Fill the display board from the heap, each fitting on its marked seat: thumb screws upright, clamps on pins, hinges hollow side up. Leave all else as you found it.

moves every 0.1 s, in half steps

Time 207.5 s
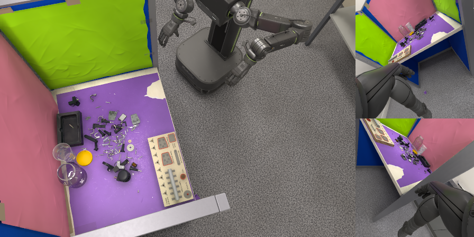C570 R495814475500600500424500435080t513490603i518589604m503590605r489590602l476588586e486753560 L576813422500600501576500565081t513510603i518411604m503410605r489410602l476412586e656785474

R500498502 L500498502
R500496502 L500496502
R500492502e500494498 L500492502e500494500
R502484502e500484498 L500484502e500484500
R502474504e500474498 L502474504e500474500
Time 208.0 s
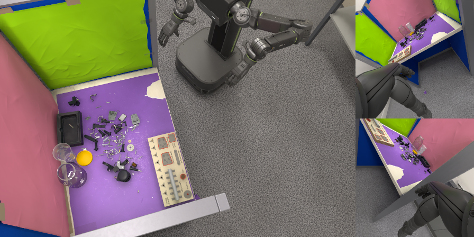C570 R495813475500600500424500435080t513490603i518589604m503590605r489590602l476588586e486753560 L576812422500600501576499565081t513510603i518411604m503410605r489410602l476412586e656785474

R502464504e500464498 L502464504e500464500
R500454504e500456498 L502454504e500456500
R500446502e500448498 L500444502e498448498
R500436502e500442500 L500436502e498442498
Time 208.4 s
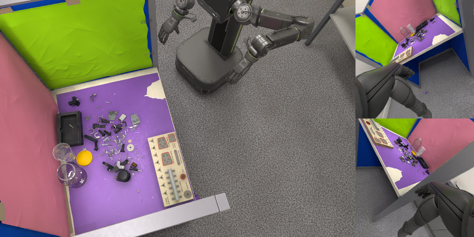C570 R495807476500600500424500435080t513490603i518589604m503590605r489590602l476588586e486746560 L576806422500600501576499565081t513510603i518411604m503410605r489410602l476412586e656778474

R500428502e502440500 L500428502e498440496
R500430502e502440500 L500428502e498440498
R500434504e502442500 L500434504e498442498
R500440504e500444500 L500438504e498444498
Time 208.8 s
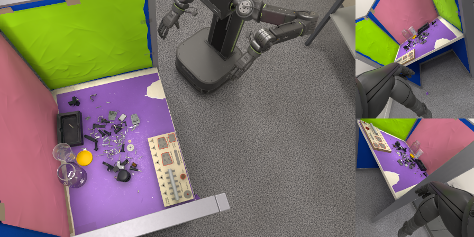C570 R495796475500600500424500435080t513490603i518589604m503590605r489590602l476588586e486737561 L576795422500600501576500565081t513510603i518411604m503410605r489410602l476412586e656769474

R500442504e500444498 L500442502e500444498
R500440502e500442498 L500440502e500444498
R500440502e500442498 L500438502e500442500
R500440502e500442498 L500440504e500442500
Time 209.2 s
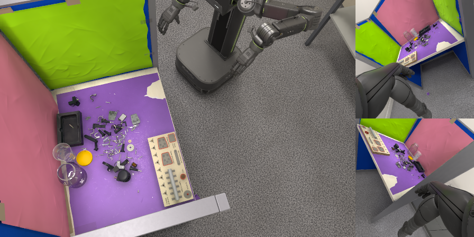C570 R495787475500600500424500435080t513490603i518589604m503590605r489590602l476588586e486728561 L576786422500600501576499565081t513510603i518411604m503410605r489410602l476412586e656760474

R502440502e500442498 L502440504e500442500
R502442504e500442498 L502440504e500442500
R502442504e500442498 L502442502e500442500
R500440504e500442498 L500440502e500442498
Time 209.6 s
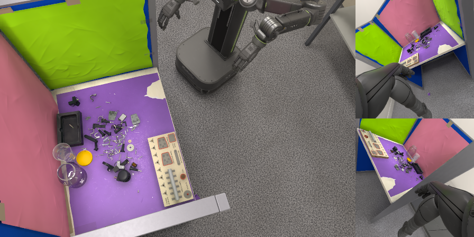C570 R496778475500600500424500435080t513490603i518589604m503590605r489590602l476588586e486719561 L576777422500600501576499565081t513510603i518411604m503410605r489410602l476412586e656751474

R500440502e500442498 L500440502e500442498
R500440502e500442498 L500440504e500442498
R500440502e500442498 L500438504e500442500
R500440504e500442498 L500440504e500442500
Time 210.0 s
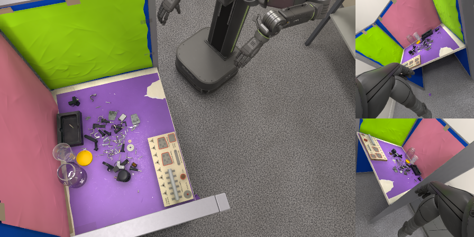C570 R495769475500600500424500435080t513490603i518589604m503590605r489590602l476588586e486710561 L576768422500600501576499565081t513510603i518411604m503410605r489410602l476412586e656742474

R500440504e500442498 L500440502e500442500
R500438504e500442498 L500438502e500442500
R500440504e500442498 L500440502e500442500
R502442502e500442498 L500442504e500442500
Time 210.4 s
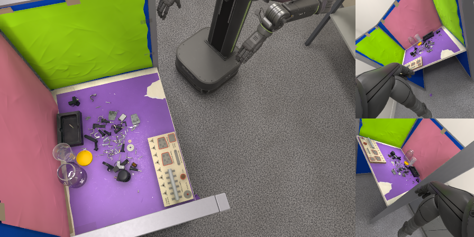C570 R495760475500600500424500435080t513490603i518589604m503590605r489590602l476588586e486701561 L576759422500600501576499565081t513510603i518411604m503410605r489410602l476412586e656733474

R502442502e500442498 L502440504e500442500
R502440502e500442498 L502438504e500442500
R500438504e500442498 L502438504e500442498
R500438504e500440498 L500438504e500442498
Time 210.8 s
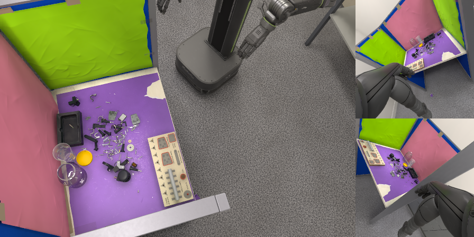C570 R496751475500600500424500435080t513490603i518589604m503590605r489590602l476588586e486692561 L576750422500600501576499565081t513510603i518411604m503410605r489410602l476412586e656724474

R500440504e500440498 L500440504e500440498
R500440504e500440498 L500438502e500438500
R500440504e500440498 L500438502e500440500
R500440504e500440498 L500438502e500440500
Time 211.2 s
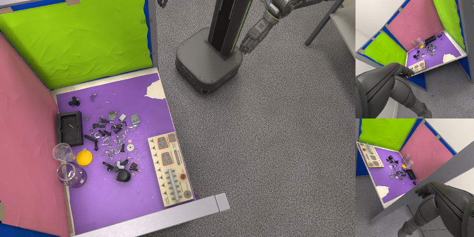C570 R495742475500600500424500435080t513490603i518589604m503590605r489590602l476588586e486683561 L576741422500600501576499565081t513510603i518411604m503410605r489410602l476412586e656715474

R500436504e502440498 L500436504e500440498
R502438502e502442498 L500438504e500442500
R502440502e500444498 L502440504e500444500
R502444502e500444496 L502444504e500444500
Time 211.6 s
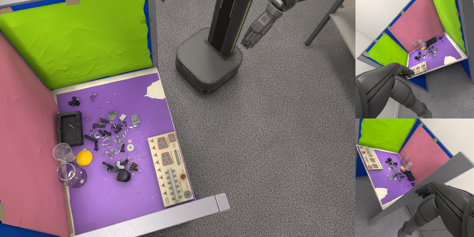C570 R495733475500600500424500435080t513490603i518589604m503590605r489590602l476588586e486674561 L576732422500600501576499565081t513510603i518411604m503410605r489410602l476412586e656706474

R500448504e498444496 L502448504e502444500
R500456504e498446496 L500456504e502444502
R500464504e500458496 L500464504e500456500
R500474504e500470496 L500474502e500470500
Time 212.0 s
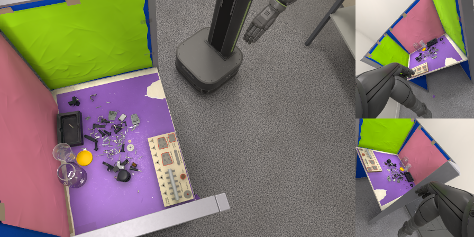C570 R495726475500600500424500435080t513490603i518589604m503590605r489590602l476588586e486665561 L576725422500600501576499565081t513510603i518411604m503410605r489410602l476412586e656697474

hold
L500490502
hold
hold
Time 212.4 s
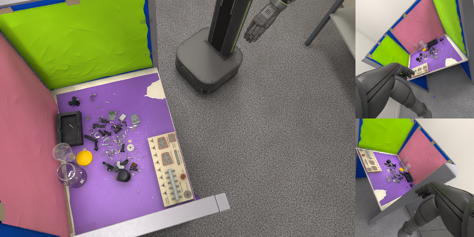C570 R495724475500600500424500435080t513490603i518589604m503590605r489590602l476588586e486663560 L576723422500600501576499565081t513510603i518411604m503410605r489410602l476412586e656695474

hold
hold
L498504502500502498500
L488520499498506496500
L473546493497512490500
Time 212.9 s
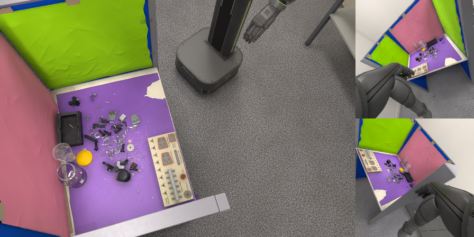C570 R495724475500600500424500435080t513490603i518589604m503590605r489590602l476588586e486663560 L575725422501600501577499564081t513510603i518411604m503410605r489410602l476412586e656696474

L453580490498518484500
L433618490497526477500
L416656496497534475500
L404690511497542475500
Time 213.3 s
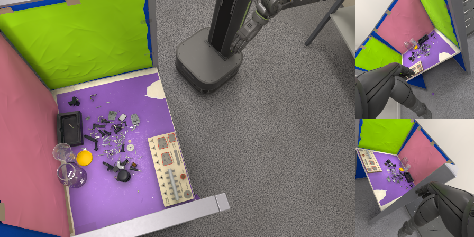C570 R495724475500600500424500435080t513490603i518589604m503590605r489590602l476588586e486663560 L565743420513599498585490552081t513510603i518411604m503410605r489410602l476412586e650701463

L397718536498548480500
R502498504 L393740568500552486500
L397752603501552492500e423692449
L403752640502550500500e431712484
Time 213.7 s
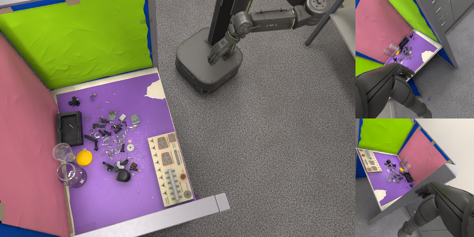C570 R495724475500600500424500435080t513490603i518589604m503590605r489590602l476588586e486663561 L550780429521598494594482528081t513510603i518411604m503410605r489410602l476412586e638723449

L417742672505542509500e446728528
L433718695506534515500e463728572
L447688709508522521500e480716615
L461654711509512523500e495692646
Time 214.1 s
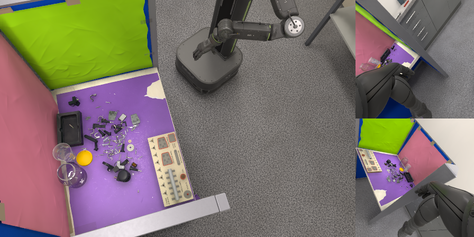C570 R495724475500600500424500435080t513490603i518589604m503590605r489590602l476588586e486663561 L539814457513599495599488510081t513510603i518411604m503410605r489410602l476412586e630757456

L474618700510502521500e506660668
L487588680508494519500e514626675
L494562654506490515500e516592671
L499542625505486513500e516564655
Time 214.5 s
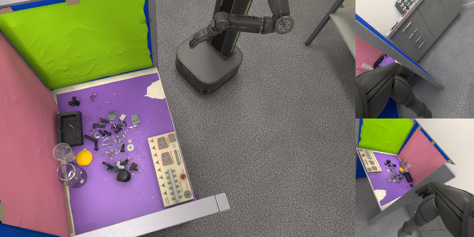C570 R495724476500600500424500435080t513490603i518589604m503590605r489590602l476588586e486663560 L536828485503600499599497512081t513510603i518411604m503410605r489410602l476412586e632779481

L503526597503486508500e513542630
L504516569502488504500e511524598
L505508543e505514563
Le502506534
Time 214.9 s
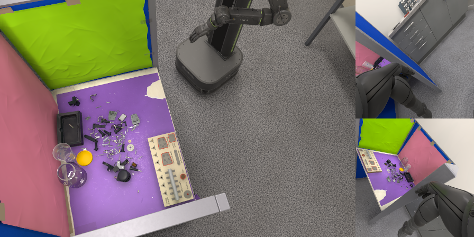C570 R495724475500600500424500435080t513490603i518589604m503590605r489590602l476588586e486663560 L536831495500600500598500518081t513510603i518411604m503410605r489410602l476412586e634785499

L501500510500498500500
hold
hold
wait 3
L502498504
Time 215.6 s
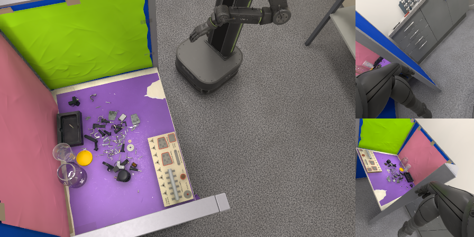C570 R495724475500600500424500435080t513490603i518589604m503590605r489590602l476588586e486663560 L536831496500600500598500518081t513510603i518411604m503410605r489410602l476412586e634785501

hold
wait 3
R504508502499500492500
R511526505499504474500
R521550507498508447500
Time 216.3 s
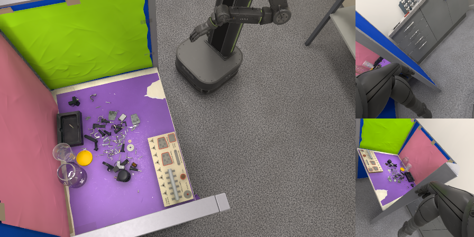C570 R496725475504600500424503435080t513490603i518589604m503590605r489590602l476588586e485664560 L536831496500600500598500518081t513510603i518411604m503410605r489410602l476412586e634785501

R533572510497514419500
R541584513496524395500e390608513
R543586515499534373500e376640526
R536580518501548357500e374668542
